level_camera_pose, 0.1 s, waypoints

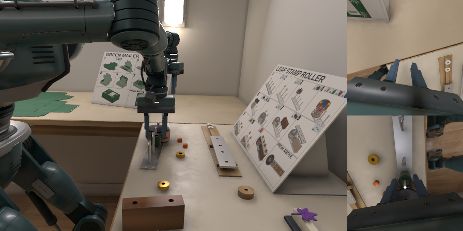R -47 276 735, 0 100 -1, -100 0 -10, 40. L -13 197 1045, 1 100 -1, 88 -1 -48, 30. Base. Camera 328, 1 28 96, 100 -3 0
R488569434500600499400500490040 L497549511501600499588499452030 B500500500

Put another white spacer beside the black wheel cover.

R488554421500600499400500490040 L517549496501600499595499469030 B501500500
